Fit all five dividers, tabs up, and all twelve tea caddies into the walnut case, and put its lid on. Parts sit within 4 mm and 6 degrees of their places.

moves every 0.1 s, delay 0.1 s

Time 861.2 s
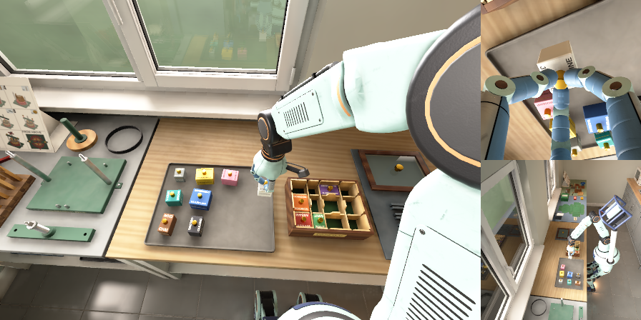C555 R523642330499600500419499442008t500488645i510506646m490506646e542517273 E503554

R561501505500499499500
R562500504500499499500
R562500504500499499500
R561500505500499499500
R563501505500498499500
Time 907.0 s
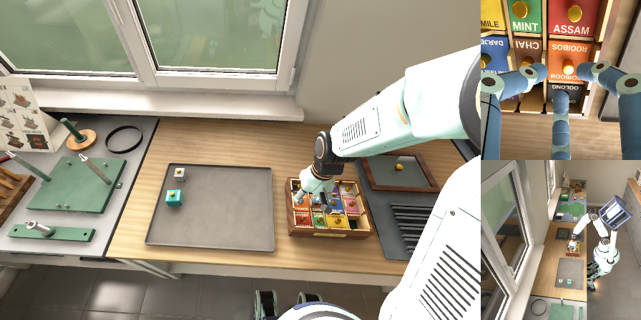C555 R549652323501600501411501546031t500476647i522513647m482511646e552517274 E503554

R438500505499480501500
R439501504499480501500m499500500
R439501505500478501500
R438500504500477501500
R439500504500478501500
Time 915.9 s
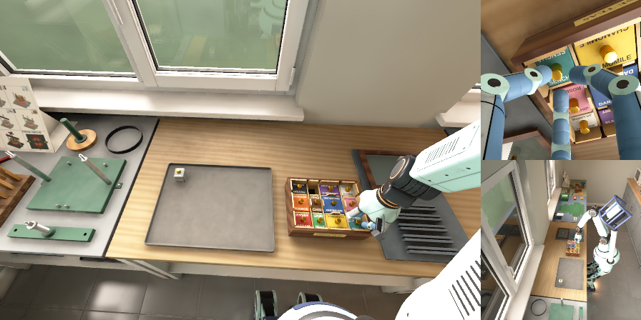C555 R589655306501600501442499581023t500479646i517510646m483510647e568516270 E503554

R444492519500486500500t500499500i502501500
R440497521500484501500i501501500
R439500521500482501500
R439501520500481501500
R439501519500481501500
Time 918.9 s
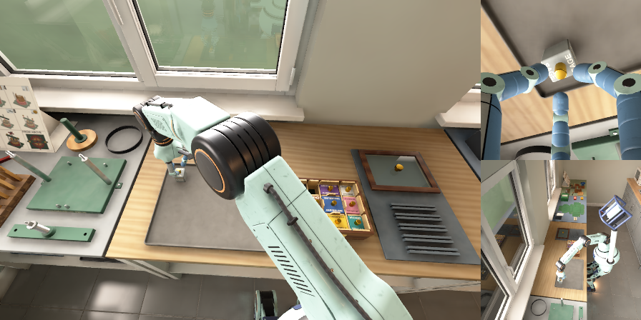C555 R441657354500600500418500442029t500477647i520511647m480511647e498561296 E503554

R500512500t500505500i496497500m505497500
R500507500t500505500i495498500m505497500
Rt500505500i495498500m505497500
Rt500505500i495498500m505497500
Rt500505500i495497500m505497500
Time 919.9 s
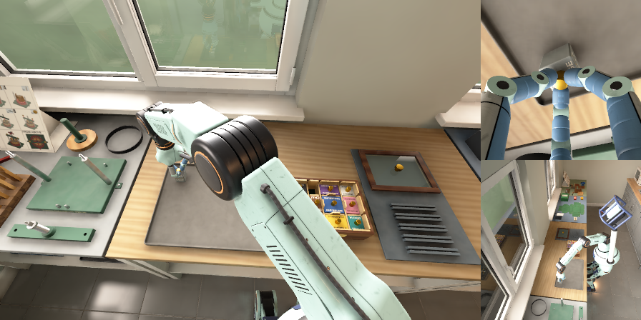C555 R442660353500600500418500442008t500488646i511506646m489506646e497564296 E503554

R513464498t500518490i478488484m524486483
R527458496
R544466494t500520488i475486481m526484480
R557479492t500523486i472484478m529483477
R561492491499501499500t500525484i469483475m532481473
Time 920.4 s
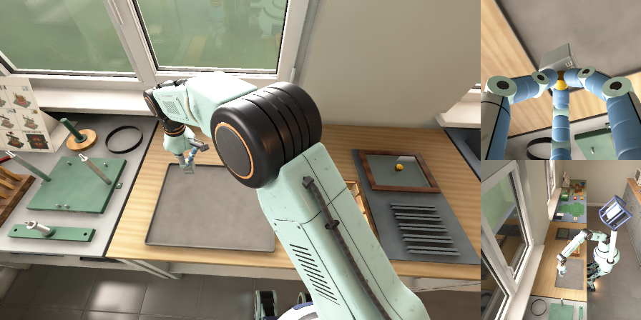C555 R456643352499600501418500442008t500488646i510506646m489506646e507547292 E503554

R563497491
R563500491500501499500
R564500491
R564500491
R563499491
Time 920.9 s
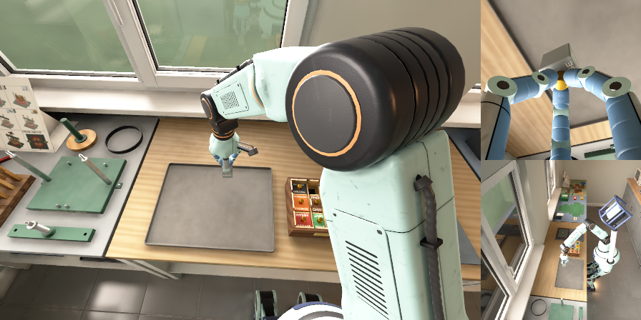C555 R491642347500600501417500444008t500488646i510506646m489506646e526530286 E503554

R562500491500501499500
R562500491
R563500491499501499500
R562500491
R563500491500501499500
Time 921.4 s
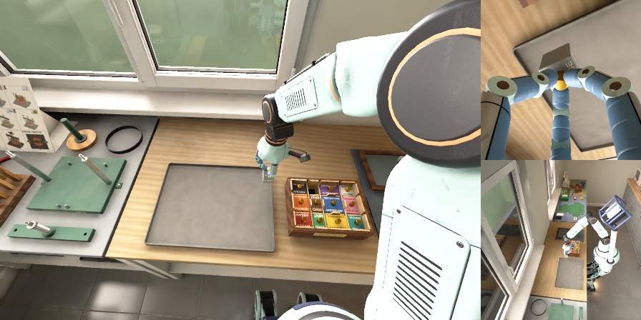C555 R526642342500600500417500445008t500488646i510506646m489506646e542521280 E503554

R563499491
R560500492
R557501492
R543503495
R528504497
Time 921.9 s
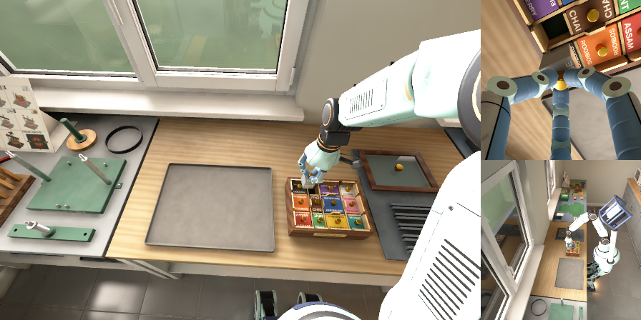C555 R559642337500600501416500445008t500488646i510506646m489506646e554518276 E503554

R513503498
Rt500523486i472485478m529482477
Rt500519489i476488483m525485482
Rt500521487i473486480m528483479
R499500501500501500500t500525484i469483475m532481473
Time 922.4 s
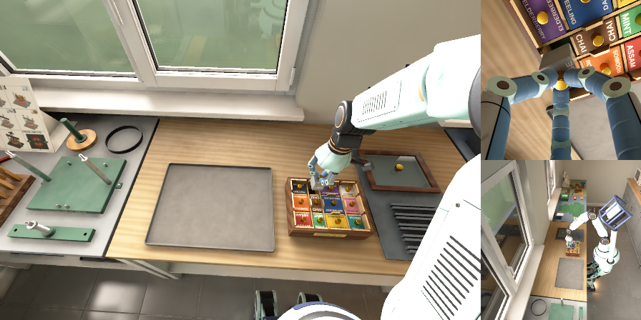C555 R564643336501600500416501445008t500488646i510506646m489506646e557518276 E503554

R500502500500502500500
R501505499500502500500
R500509499501502500500
R500514500
R500518500500500500500
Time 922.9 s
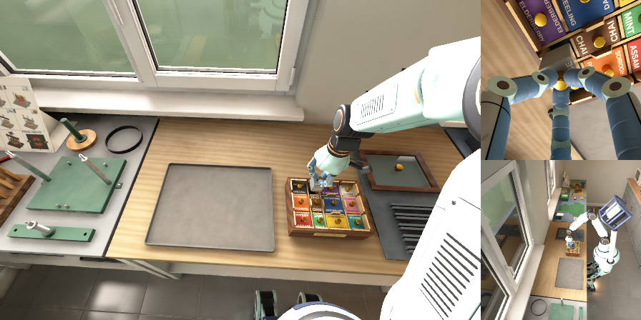C555 R564646336501600501415501448008t500488646i510506646m489506646e557519277 E503554

R500520501t500523486i472485478m529482476
R500522500t500518490i478488485m523486483
R500521500
R500517500
R500513500t500515492i481490488m520488487
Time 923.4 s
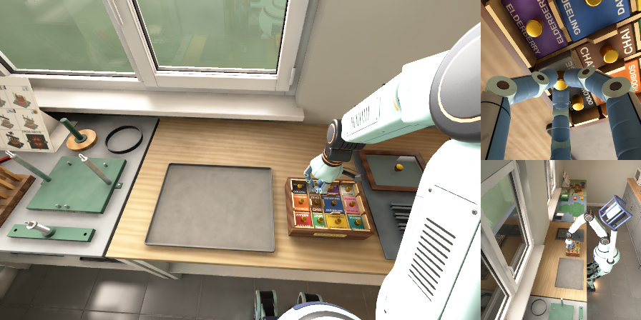C555 R564658336501600501415501448008t500488646i510506646m489506646e558524285 E503554

R500507499t500505498i493497497m507496497
Rt500499500i501501500m499500500
R500500500t500497500i502502500m497502500
Rt500497499i503502499m497502499
hold
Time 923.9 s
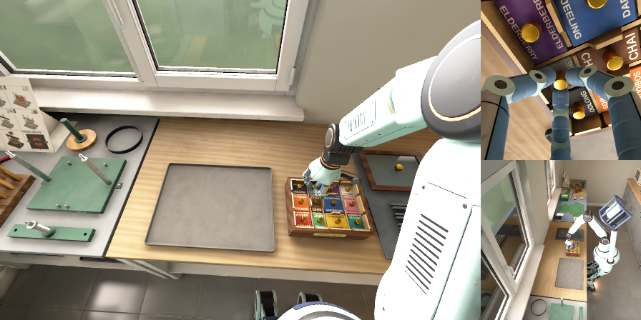C555 R564660336501600501415501448014t500485646i512507646m487507647e558526287 E503554

hold
Rt500499500m499501500
Rt500499501i501501501
Rt500498501i501501501
Ri501500501
Rm499500500
Ri501500500
R500498500
R501489501
R506480502t500494500i506503500m495503500
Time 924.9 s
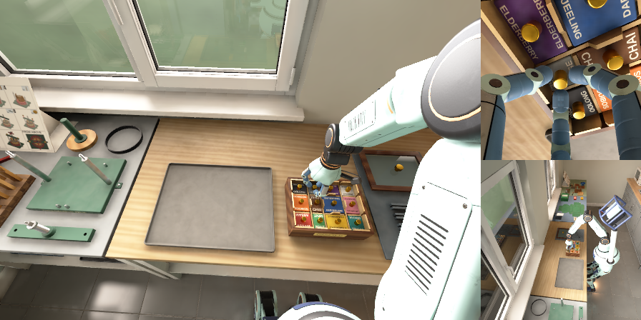C555 R564660336501600501415501448020t500482647i516509647m484509646e558526287 E503554

R524480506500502500500t500490500i508505500m492505500
R543485512500503500500t500492500
R554492516500504500500
R559497517499504500500i502501500
R560500516499505500500
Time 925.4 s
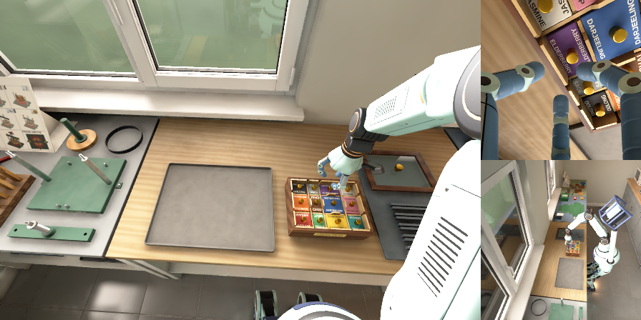C555 R580652341500600501413501451038t500473647i523514647m477513646e564524284 E503554

R559501516500505500500
R558500516500505499500
R558500516500505499500
R558500516500505500500
R559500517501505500500
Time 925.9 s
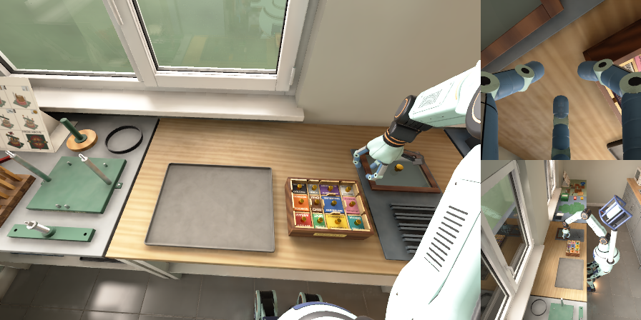C555 R613652350500600500408500460039t500472647i524514647m476514646e580535291 E503554

R558501517501505499500
R557503516500505499500
R553509515500505499500
R547516513500504499500
R531520509
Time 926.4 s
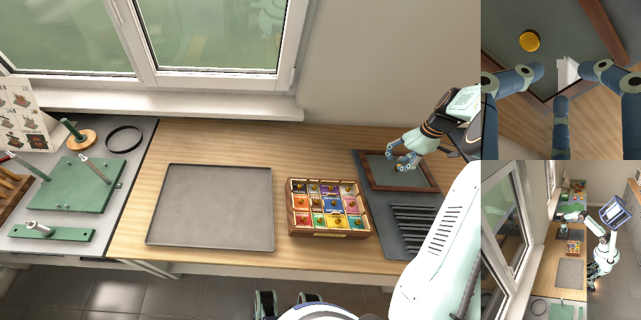C555 R645653359499600499405499469039t500472647i524514647m476514646e597553297 E503554

R514520504
R503512502
hold
hold
hold
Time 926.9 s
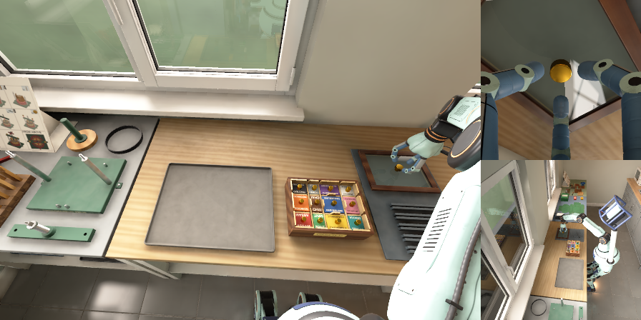C555 R653661362500600500405500470039t500472647i524514647m476514646e603564300 E503554

R500507500501501500500
R500514499t500505500i496498500m504498500
R500515499
R500513500t500505500i496498500m504498500
R500507500t500505500i496497500m504498500
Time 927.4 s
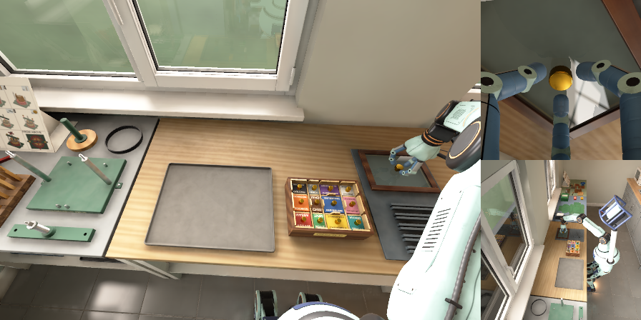C555 R653665361500600500404500471033t500476647i522513647m478513646e603566300 E503554

Rt500505500i496497500m504498500
Rt500505500i496497500m504498500
R500500500t500505500i496498500m504497500
Rt500500499i495498500m499500500
Rt500506497i493496496m507496496
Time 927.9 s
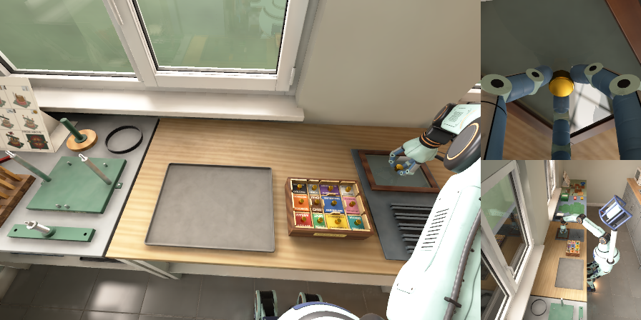C555 R653667361500600501404500471022t500482647i516510647m482511647e604567300 E503554

R500499500t500516492i481489488m520488488
R500489500t500521489i477486484m525485484
R498476499t500521489i476486484m526485483
R491462496t500522487i473485481m528483481
R482453491t500525486i471484478m530482478
R466460483500500501500t500526484i469483476m531481476
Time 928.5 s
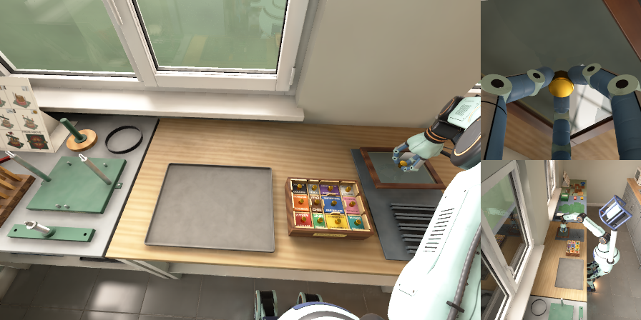C555 R652658360500600501404500471019t500484646i515508646m484510646e601560298 E503554

R452475477
R445489474500500501500
R444496473
R442499472501500501500
R443499472
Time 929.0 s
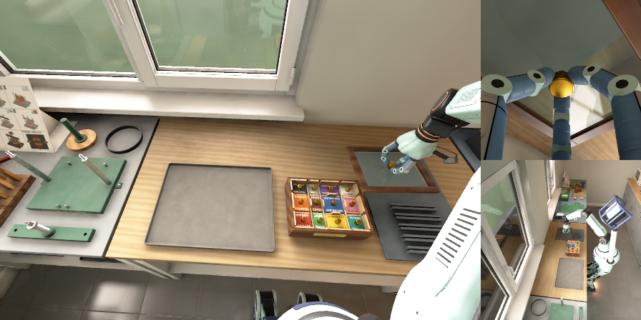C555 R627646348500600502404500471018t500484646i515508646m484510646e585535288 E503554

R443499472
R443499472
R443499473500499501500
R443499473
R445499473500500501500
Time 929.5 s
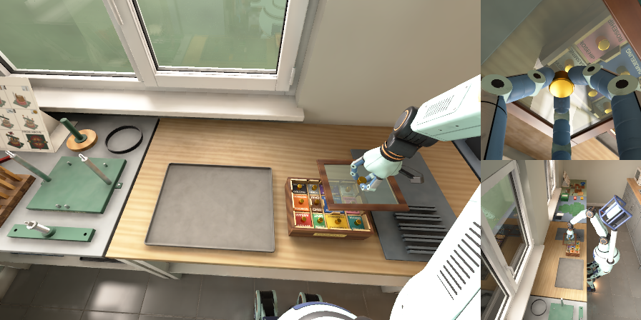C555 R595646333499600503404500471018t500484646i515508646m484510646e569521277 E503554

R449500475
R461502481500500501500
R476504489
R489503495
hold
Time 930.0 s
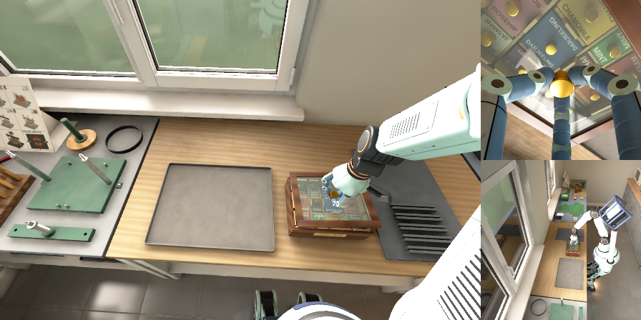C555 R572647322499600504404500471018t500484646i515508646m484510646e559515269 E503554

R500499500500500501500
hold
hold
R500501501500502500500t500525485i469484476m531479476
R500503501500504500500
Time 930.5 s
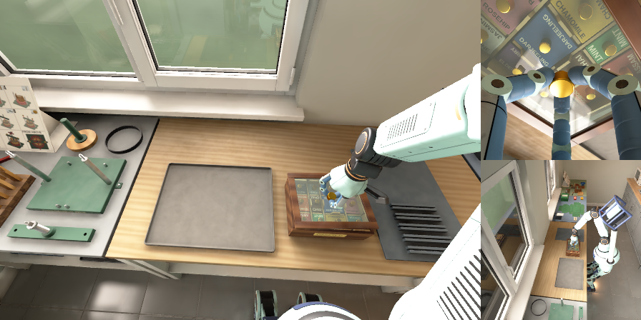C555 R571648321498600504404499471018t500484646i515508646m484510646e559515269 E503554

R501504500500504500500
R501505500
R500506499
R500505499
R502502498
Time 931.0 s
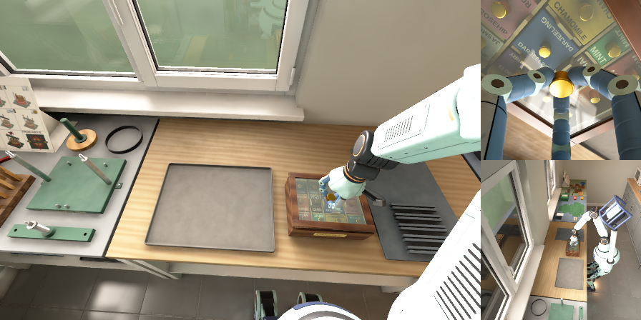C555 R571651321498600504403499475018t500484646i514508646m484510646e560516272 E503554

R503501497
R502501498
R500502500499500499500
R499503501498500498500
R499504502497500498500
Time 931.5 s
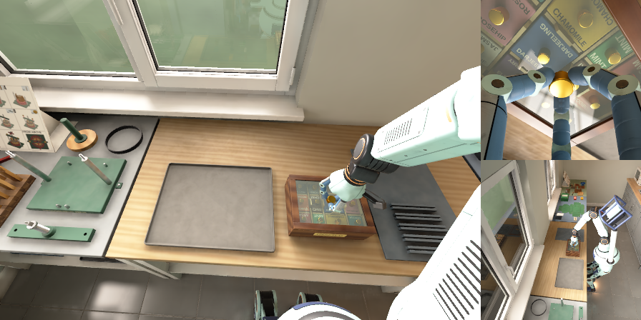C555 R572652320499600503403500475018t500484646i515508646m484510646e560517273 E503554

hold
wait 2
R500501500t500519490i475487484m525484483
Rt500507497i491495496m509494496
Rt500499500i501500500m499500500
Rt500497500i502502500m497501500
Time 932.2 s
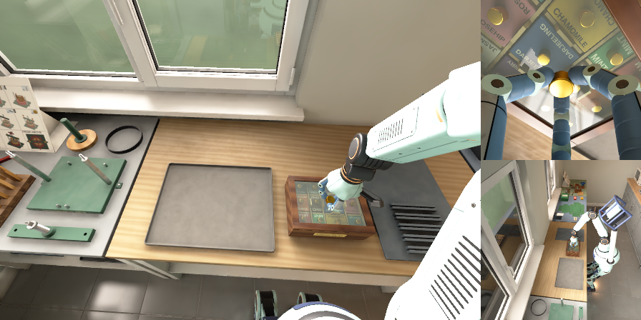C555 R572653321500600501403501475020t500483646i515509646m483510646e560518275 E503554

Rt500495500i504502500m496502500
Rt500492500i506504500m494503500
hold
Rm498501500
R500498500t500494500i506503500m496502500
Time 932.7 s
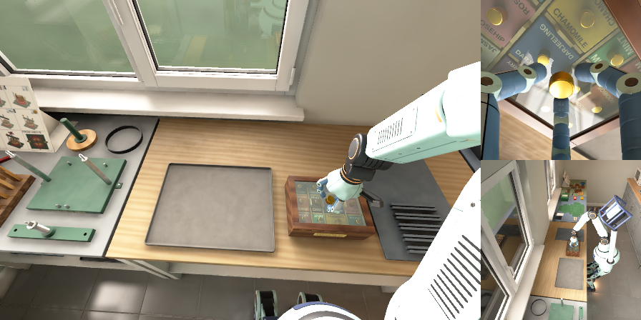C555 R572654321500600501403501475035t500474646i522513646m477514646e560518275 E503554

R500488500t500492500i507504500m494503500
R500476499
R499460498
R499447496
R497443488
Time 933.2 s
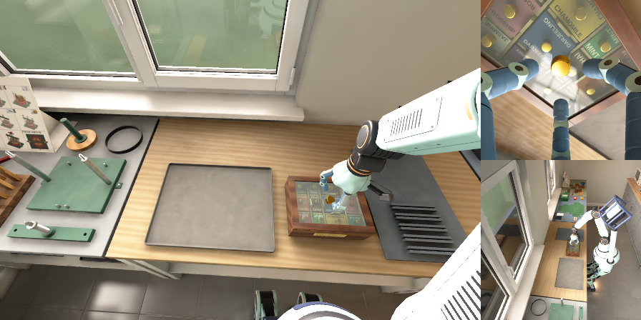C555 R571640320501600501403501475050t500466646i529517646m471517646e558513266 E503554

R496445479
R495461476
R495478478
R497491488
hold
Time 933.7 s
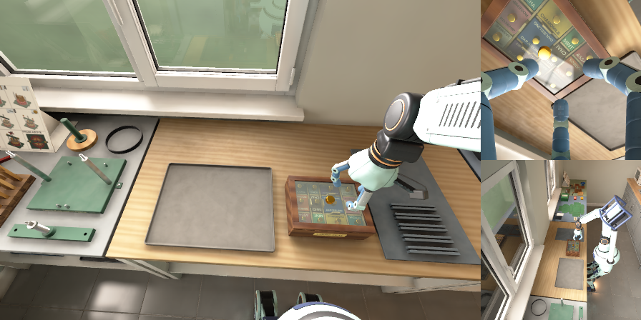C555 R569619310501600501403501475051t500466646i529517646m471517646e553506241 E503554

hold
hold
hold
hold
hold
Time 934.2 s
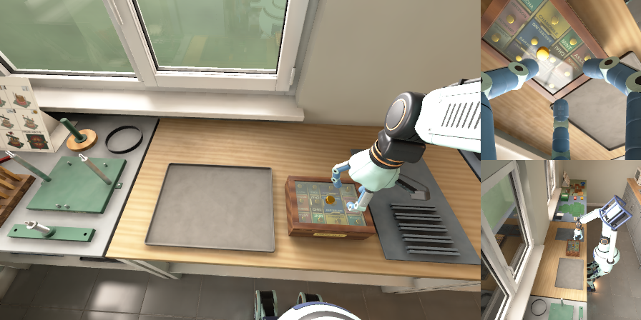C555 R569619310500600501403501475051t500466646i529517646m471517646e552506240 E503554

hold
hold
hold
hold
hold
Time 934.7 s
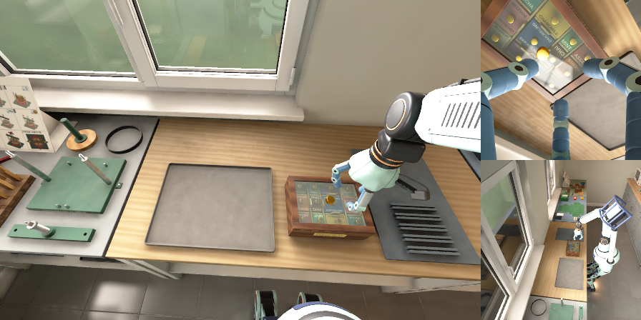C555 R569619310500600501403501475051t500466646i529517646m471517646e552506240 E503554

done
